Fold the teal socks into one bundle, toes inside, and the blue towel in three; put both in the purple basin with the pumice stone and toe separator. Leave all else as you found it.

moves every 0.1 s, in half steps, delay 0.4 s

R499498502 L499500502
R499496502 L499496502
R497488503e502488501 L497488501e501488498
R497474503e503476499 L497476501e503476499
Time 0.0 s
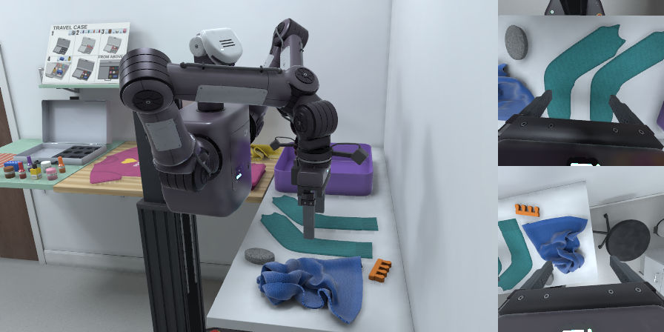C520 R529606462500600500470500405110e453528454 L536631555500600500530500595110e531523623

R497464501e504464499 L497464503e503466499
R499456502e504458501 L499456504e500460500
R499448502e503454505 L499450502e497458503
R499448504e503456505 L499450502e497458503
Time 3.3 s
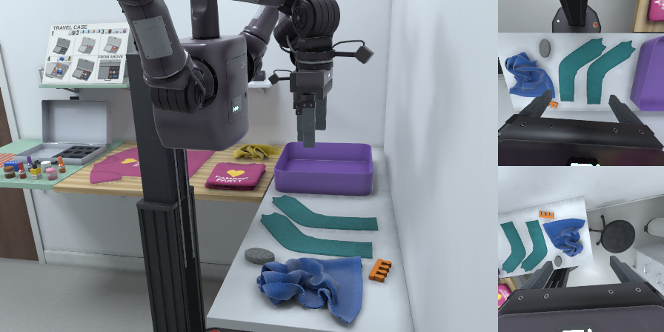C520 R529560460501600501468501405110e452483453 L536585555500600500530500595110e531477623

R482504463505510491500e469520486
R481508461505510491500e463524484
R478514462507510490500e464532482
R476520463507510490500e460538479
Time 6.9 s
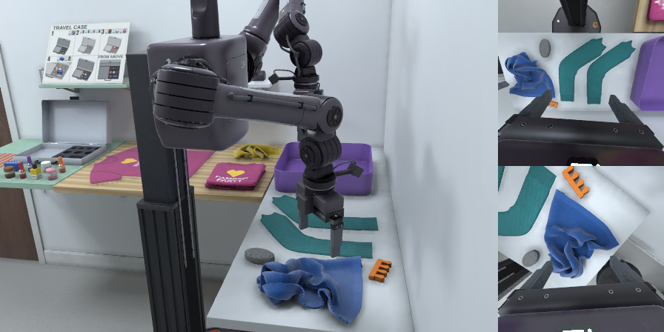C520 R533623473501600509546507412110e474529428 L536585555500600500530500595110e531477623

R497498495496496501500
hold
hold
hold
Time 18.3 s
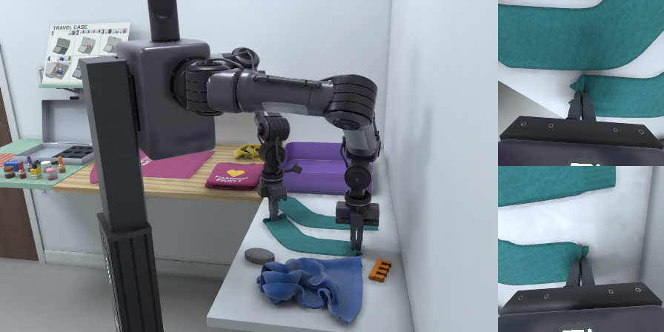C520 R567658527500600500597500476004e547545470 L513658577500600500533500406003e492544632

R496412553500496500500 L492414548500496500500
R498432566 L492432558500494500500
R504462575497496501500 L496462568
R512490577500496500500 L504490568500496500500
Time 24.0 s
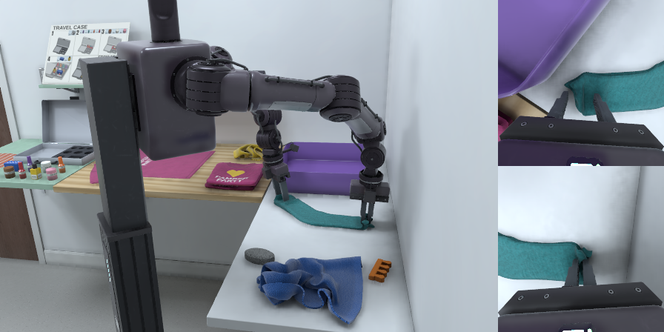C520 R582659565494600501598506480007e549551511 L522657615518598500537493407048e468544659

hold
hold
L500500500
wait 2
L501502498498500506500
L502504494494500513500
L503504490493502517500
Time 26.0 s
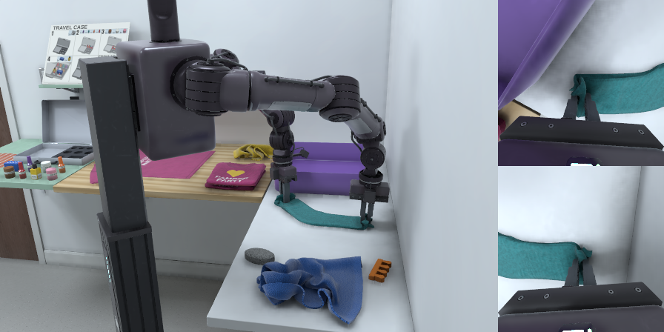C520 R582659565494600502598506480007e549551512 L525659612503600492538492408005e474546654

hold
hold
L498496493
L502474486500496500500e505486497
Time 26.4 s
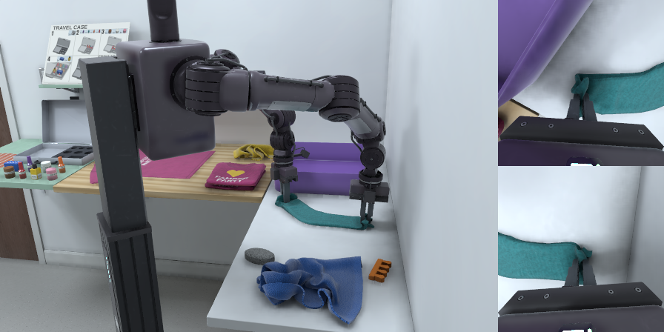C520 R582659565494600502598506480007e549551512 L525659611503600493538492408005e475547653

L518444470498488499500e508472494
L531424453497478497500e516472488
L543442434493470496500e526490477
L550472419487464496500e536512465
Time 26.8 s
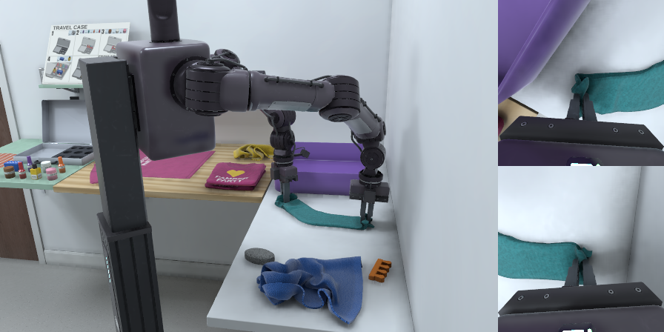C520 R582659565494600501598506480007e549551511 L525657609503600493539492408005e476545653

L554510418485466495500
L548540427483472495500
L532544449487482494500
L518532474493492496517
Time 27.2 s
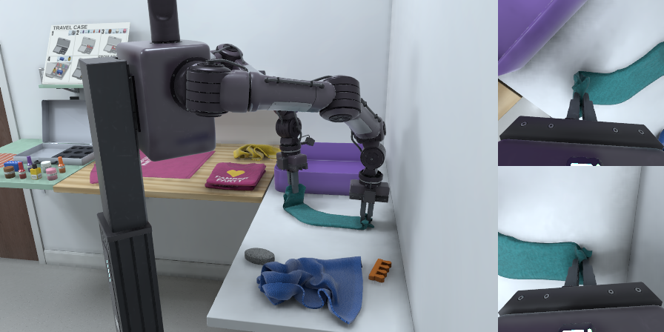C520 R582659565494600502598506480007e549551511 L534645596507599488557486419005e480543648

L507518490497496497500
hold
hold
hold
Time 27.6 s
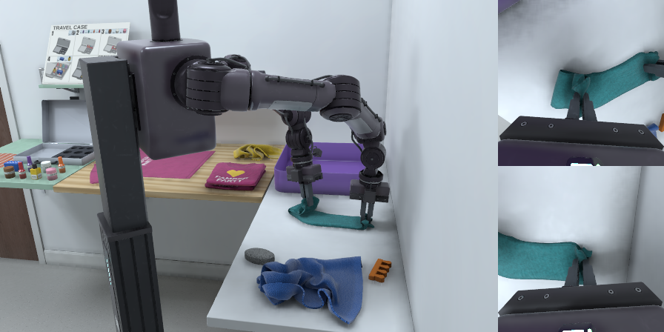C520 R582659565494600502598506480007e549551512 L542653584512597481568478430005e485551642

L498500499
hold
hold
hold
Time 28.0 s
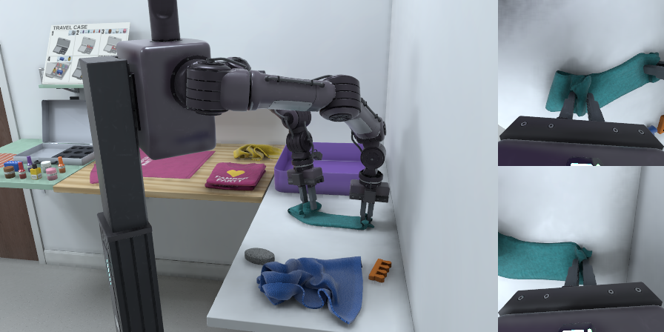C520 R582659565494600502598506480007e549551512 L542654584513597481568477431022e485552642

L509496490492500493500
L519488481485500487500
L515464484486500485500
L505440497491502489500
R492510498 L482434530501506496500
R490502497 L459442565510510503500
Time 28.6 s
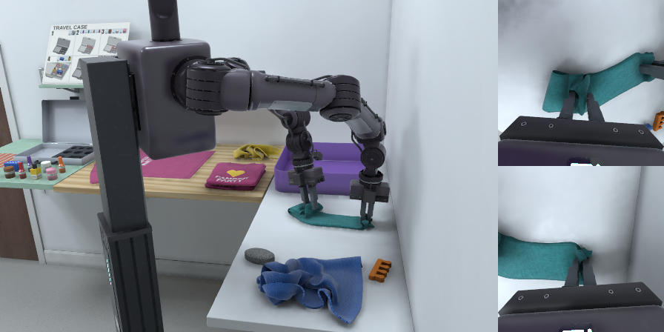C520 R582659565494600502598506480007e549551512 L544653582518595475567470432022e483553644

R483480501499502497500 L440454592516514509500e460442542
R477454506497504495500 L427462607522518511500
R464430514495510488500 L423464614524518511500
R448422520493516483500 L420466616523518513500
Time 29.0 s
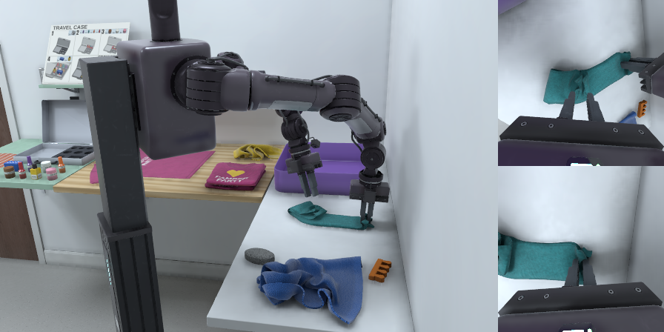C520 R582659565494600501598506480007e549551511 L541640588521594474563467429022e476546653

R431428527493520477500 L421466614522520515500
R419444532492524472500e496470532 L429468608521518515500
R414470536492526470500e489484562 L445476584515514513500
R411494537494528471500 L465486554510510509500
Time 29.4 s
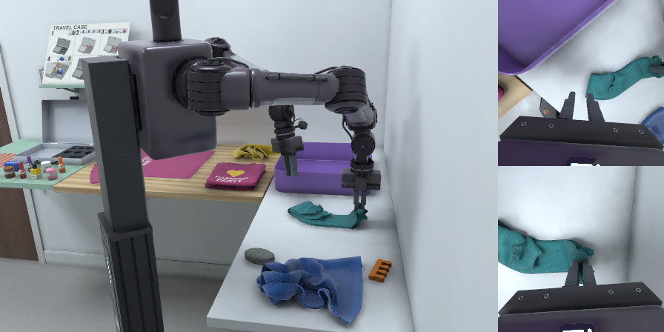C520 R574646568502600498596497473007e551543507 L526632612510599488554485417022e464534662

R409518537496528474500e464486610 L484494526e499496497
R416534535498526474500e451494619 L494498506e503494497
R429542528499520477500e447516605 L496498499502500501500e508496496
R437546522499514483500e446524588 L499498497
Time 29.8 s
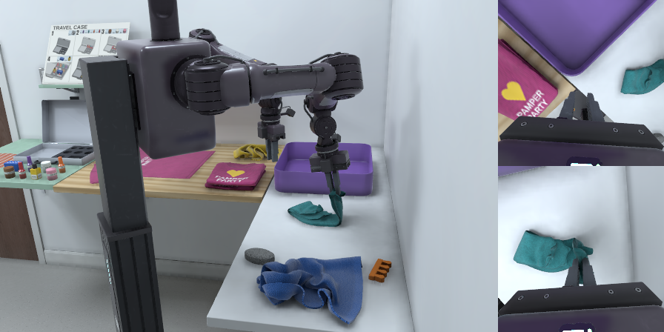C520 R556638576523597490586475456006e549540517 L514626631501600498545498411022e454528666

R456538514497508489500
R473526506498502493520
R489512503
hold
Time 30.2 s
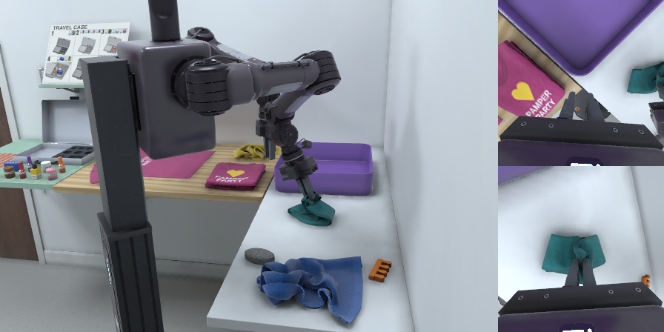C520 R540647583537591484573460444006e537541540 L513626632500600500545500411022e454528666

hold
hold
hold
R496500499 L499498497500500500503
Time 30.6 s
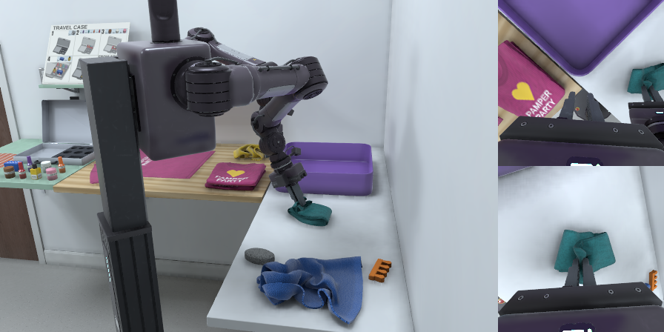C520 R536651585540590483571458444006e534544545 L513626632500600500545500411022e454528665

R487500500
R477498506500500500509 L499498497500500500512
R462486514
R452470519501502503505 L499498497500500500511
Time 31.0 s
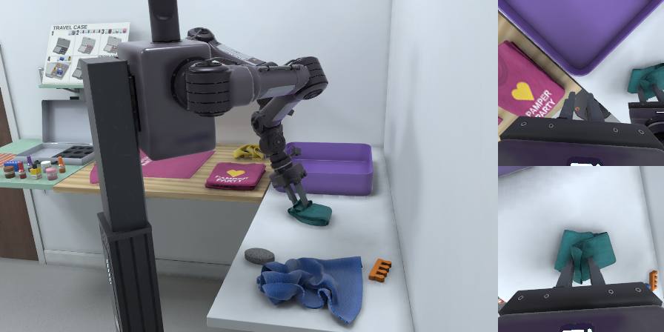C520 R536651585540590483571458444026e534544545 L513626632500600500545500411022e454528665

R464450514507502513500e509464492
R488434505511500526500e536434457
R513432493517500541500e562438414
R529438488521500548500e572460382
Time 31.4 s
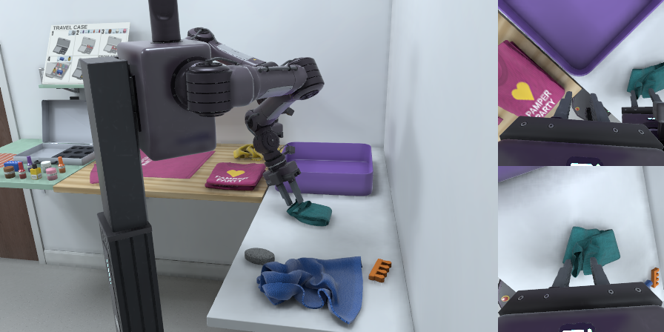C520 R528648588539590483571458444040e531544548 L513626632500600499545500411040e454528666

R531450489519500541500 L501498496
R519468491513500527500
R507484498506500514500
R500494500
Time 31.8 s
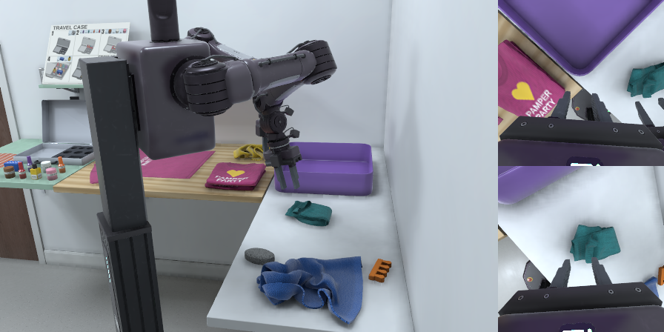C520 R530634588513599494579486440040e543532531 L513626632500600499545500411040e455527665

R498498499500500500500
hold
hold
hold
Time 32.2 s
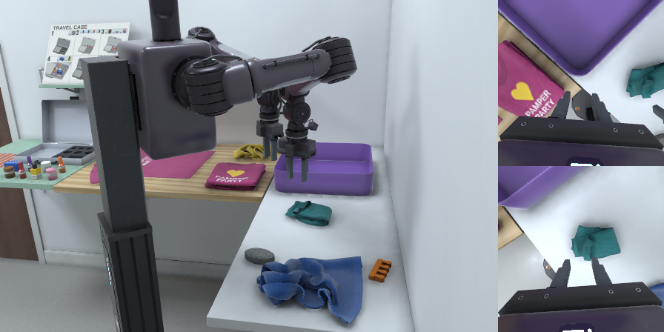C520 R533630588500600500580500440040e547531521 L513626632500600499545500411040e454527666

R500500494 L499498496
R500502492 L499498496
hold
L499498496
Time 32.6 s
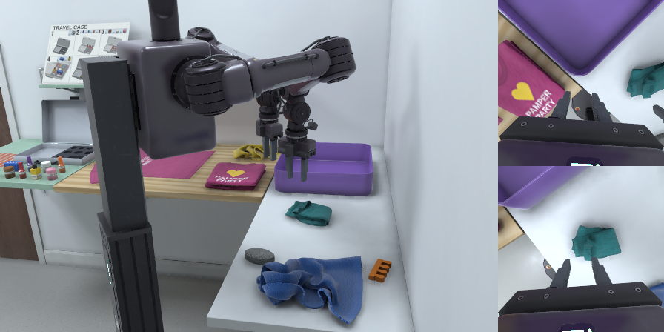C520 R533630588500600500580500440040e547531521 L513626632500600499545500411040e454527666

hold
hold
hold
B499499494
B496498483
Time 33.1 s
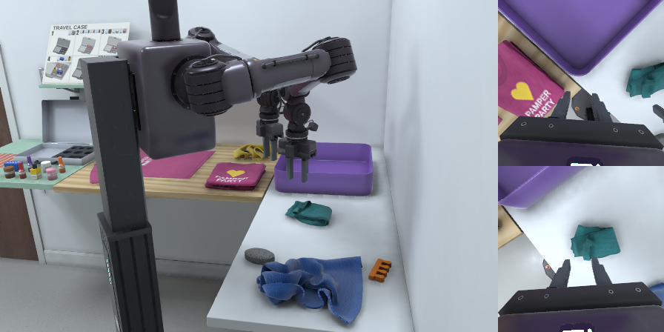C520 R533630587500600500580500440040e547531521 L513626632500600499545500411040e455527665

B493496471
B490494459
B487493449
R500498494 B485492440
B483491433
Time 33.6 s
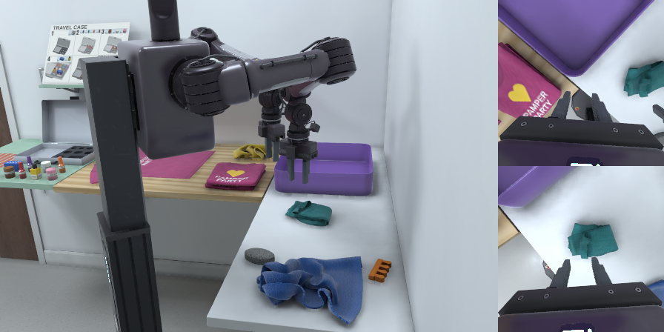C520 R534630581500600500577500436040e545531514 L517627627500600499541499409040e460527663

R498498499 B482490428
B482490426
B482490425
B482491427
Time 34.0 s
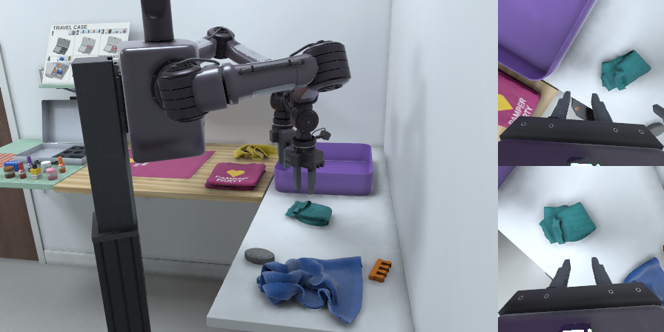C520 R535630552500600500562500422040e534531488 L528626601500600499521500402040e477527650

B483491431
B484492437
B486493445
B489494454
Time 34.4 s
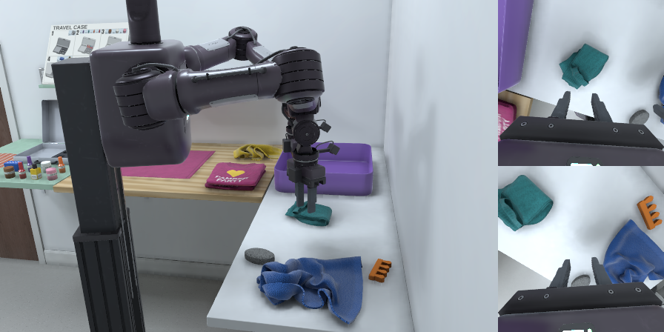C520 R531630525500600500545500411040e514531460 L534626574500600500501500400040e496527631

B492495466
B495497478
B498498490
hold
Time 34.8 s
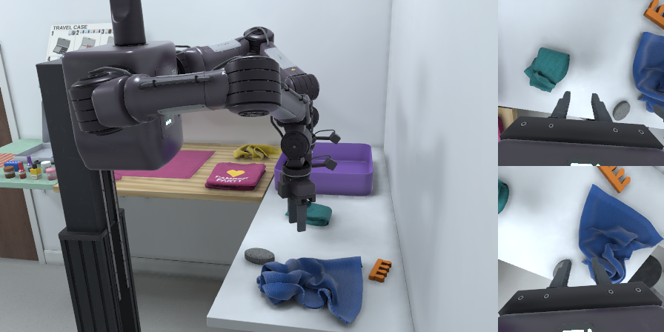C520 R523630503500600500529500404040e495531442 L534626551500600500483500401040e507527613

hold
hold
L496496499501500498500
hold
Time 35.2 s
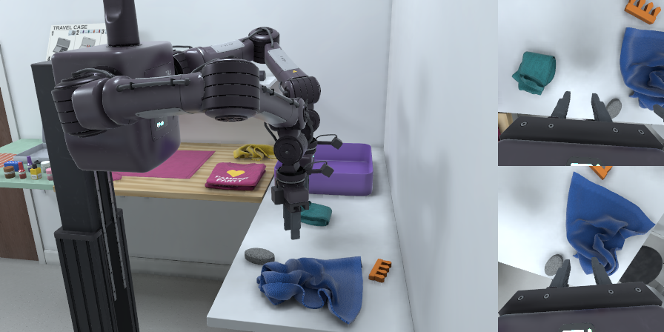C520 R521630498500600500525500403040e490531438 L533626545499600500479500402040e509527608

hold
hold
L498500499
hold
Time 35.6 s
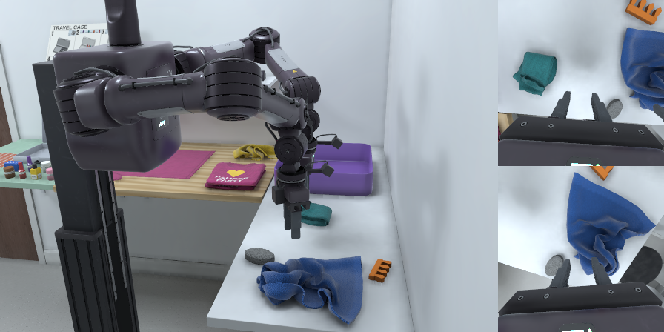C520 R521630499500600500525500403040e491531438 L533626546500600500479500402040e509527609

hold
R501496490500494500500 L503496490500492500500
R507494477500486500500 L510496480500480500500
R517496457502474501500 L522498463502462501500
R527498439501460503500 L531500447501444503500
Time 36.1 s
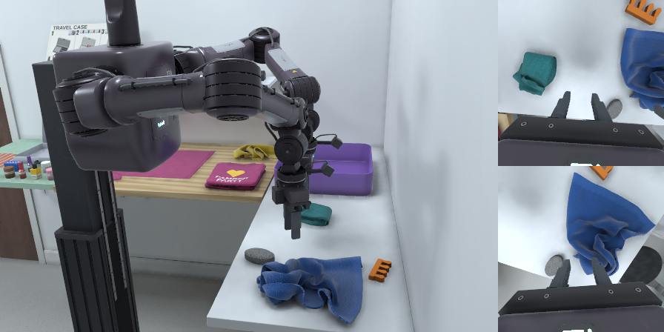C520 R521630499500600500525500403040e490531438 L534626546500600500479500402040e509527609

R533502426501452503500 L539506435501432503500
R536504423501448503500 L544512432501428503500
R534510423501448503500e491488487 L542518431501426503500e523510411
R534514423501448503500e494490492 L541520433502426501500e518510407
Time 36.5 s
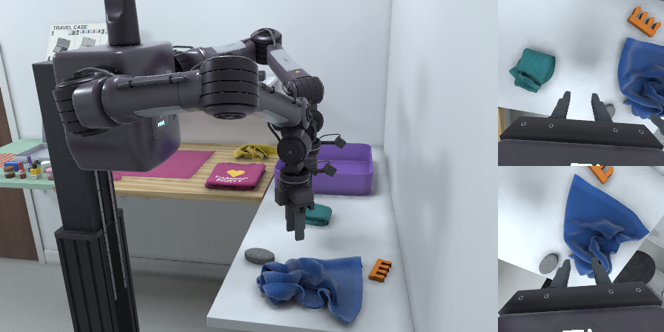C520 R524630492499600500540500408040e488529434 L537626540499600500501500400040e513529601

R534516423502446501500 L543522434504426499500e514528408
R534520423502446501500e499516491 L541528433504426501500e507542402
R535524427504450501500e502534492 L541530435504428501500
R531526432503454503500e504540495 L540530439502434501500
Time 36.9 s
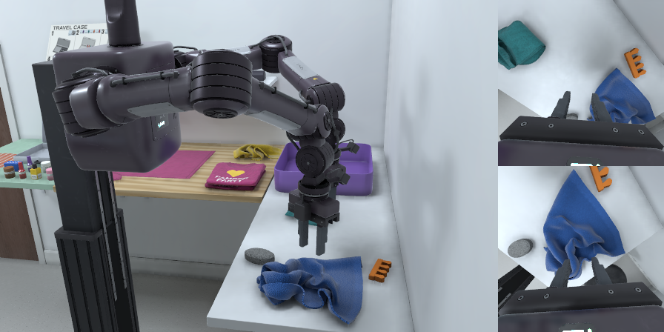C520 R532632475497600501572503430040e486526430 L547630525496600501554502416040e518532583

R523522446502462501500e504538499 L531524455502448501500
R514514467500474500500e506526506 L519516472503466499500
R505504485498488499500 L508506488501482498500
hold
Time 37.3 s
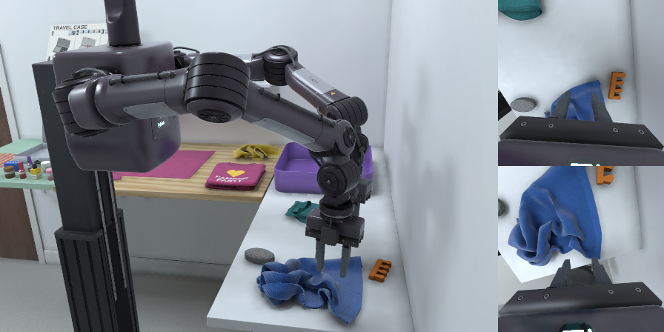C520 R541637458495600502593505463040e485531427 L557636510494600502590506457040e518542562

R497498503
R499498504500500500500
hold
hold
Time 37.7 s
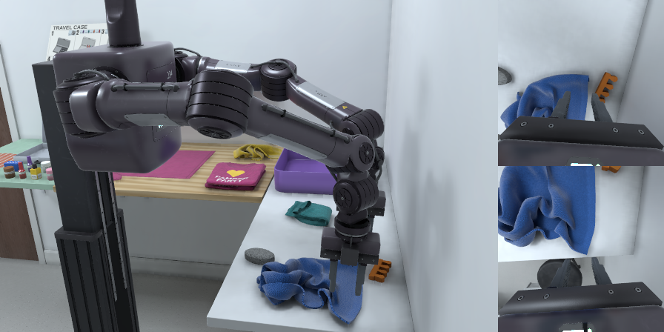C520 R544640451494600501597506478040e486534427 L561640504494600501598506479040e516545553

hold
L496498505
R496496505 L495498509
hold
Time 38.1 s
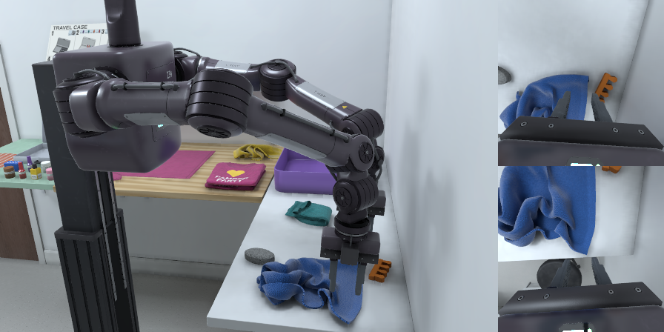C520 R544640451494600501597506479040e486534427 L561640504494600501597506479040e516545553

R496498505 L496498505
hold
hold
R499512504500508500500 L495512503
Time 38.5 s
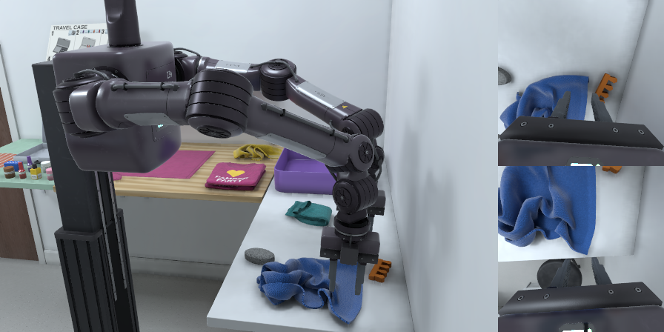C520 R544639452494600501597506478040e486534427 L561639505494600501597506478040e516545554

R501530509500518500500 L495530503
R504552514500532500500 L493554502
R505568516500540500500 L494570500
R504570514500536500500 L496570501
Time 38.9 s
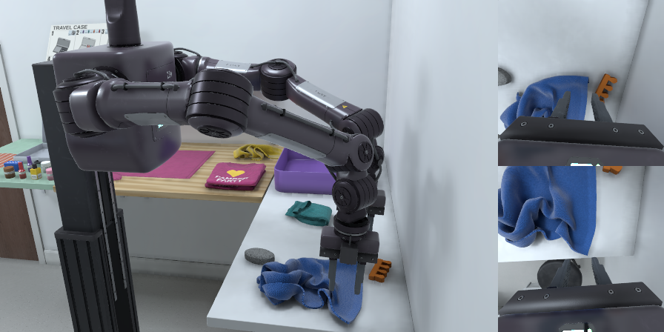C520 R544640452494600501597506476040e486535427 L561640505494600501597506478040e516546554

R503560511501526498500 L496558501
R498540506499514497500 L493538502
R496520505498504499486 L492520504501500498487
R497508503 L490512505
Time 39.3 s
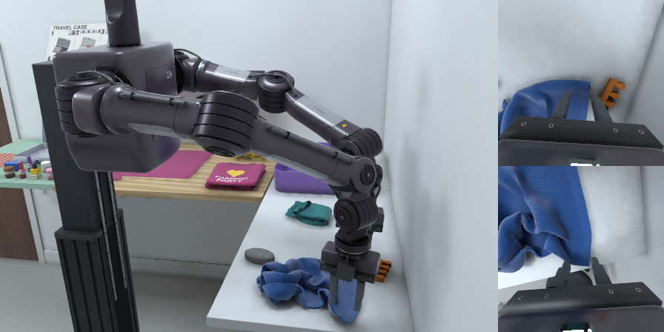C520 R545654455494600503588507452040e488546432 L561655504494600501597506478040e513555548

R495510503500500500473 L490512505500500500490
R492510504 L488512505
R490508505500500500460 L492512504499500497490
R492508504 L491512503498500499490
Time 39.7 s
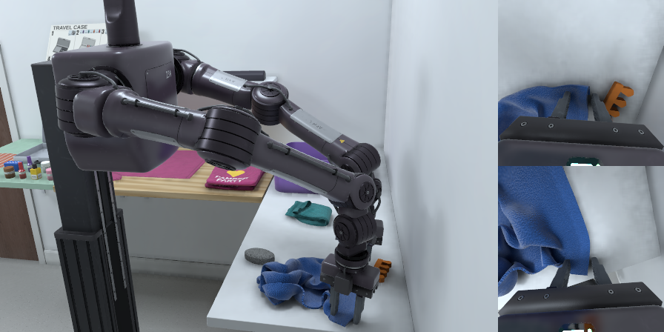C520 R545659456495600503584506447040e489550434 L561659504495600502597506478040e510559544

R495510503 L488512505498500499490
R493510502 L486512504500500500490
R491512503 L486512504500500500490
L495514503499500497491
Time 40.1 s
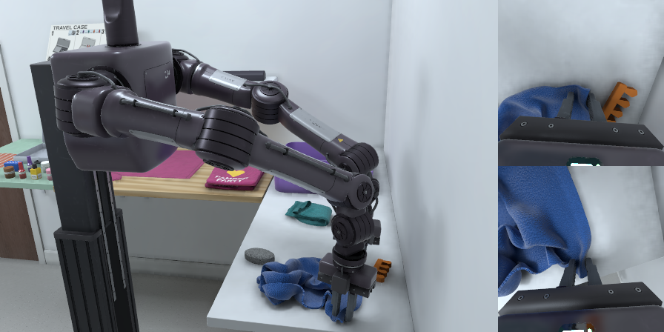C520 R544659457494600504584507446006e488550433 L560659505494600502597506478029e511558546

L495514503498500499492
L495512503498500499492
L497514503498500499495
R494512500 L497514503500500500495
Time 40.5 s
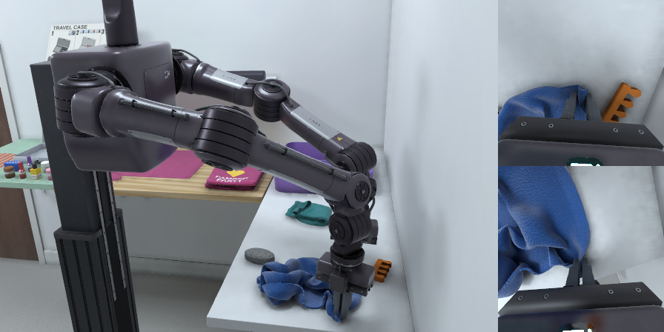C520 R543659458495600503584506446004e488550432 L558659505494600502597506479017e512558549

L497514503500500500495
hold
hold
hold
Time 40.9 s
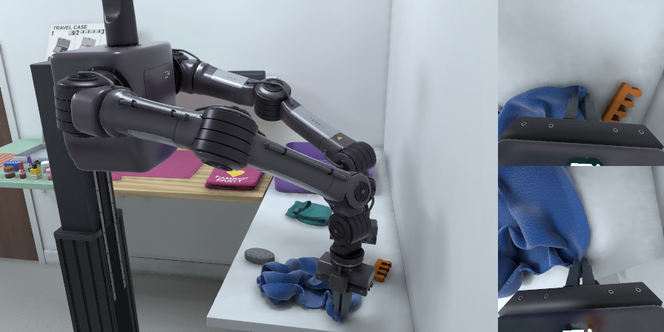C520 R543659458495600504584506446004e488550432 L558659505494600501597506479010e512558549

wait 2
R494498500 L495500503
R491480501500498500500 L494482505
R487446500499496497500e496458478 L488446505499500497500
R482408503499494497500 L479406506499500496500
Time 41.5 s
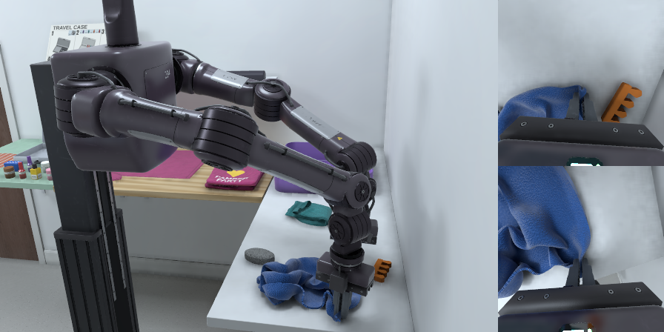C520 R543659458495600504584506446004e488550432 L558659505494600501597507478006e512558549

R474378504499490497500 L468378509499500496500e520420558
R467366506499488496500 L462368509499500496500e512398548
R467362506497488495500 L462362507499500496500e500384534
R469364505497488495500 L462362507499500496500e488382526
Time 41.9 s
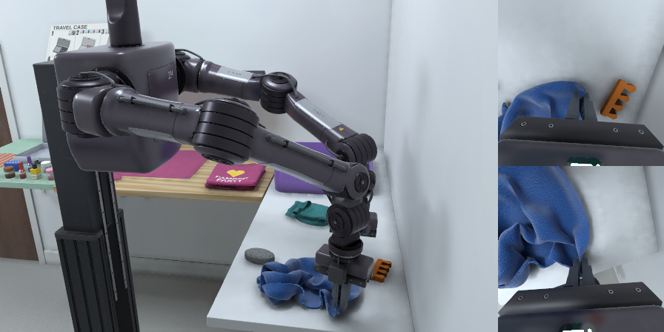C520 R542648458496600503585505448004e486541426 L556648505496600501598505478006e517550559

R469362505499486496500e464412487 L462362509499500496500e478384525
R467362506497484495500e458396500 L459364510499500496500e467388519
R464360510497484495500e451394510 L457362510499500496500e457392518
R460364509497484495500e446404513 L453364511499500496500e447398515
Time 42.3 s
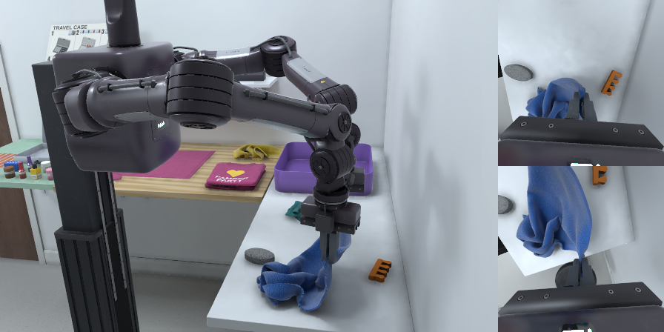C520 R535618459501600501590500456004e477524417 L549618506500600500598500478006e517525570

R460364507495484494500e438410517 L453364509499498496500e437400514
R462366507495484494500e436414524 L456366507500498494500e433412513
R467372506497486497500e439426529 L462372507500500494500e429422507
R472384508499488497500e443436535 L469382507e427432500
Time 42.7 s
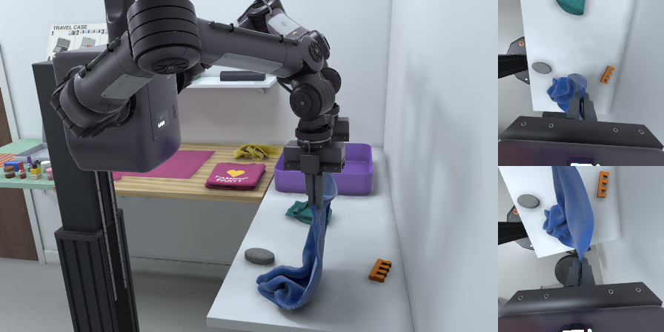C520 R528588460505600500594495467004e465502417 L539588508504600499597495478006e507500577

R476404511498492499500e453446538 L472402510e434446498
R472426515499496502500e469462532 L471428514e453464504
R464454522501498504500 L463456524501500504500e470482516
R455480532501498509500 L452480533501500509500e481492528
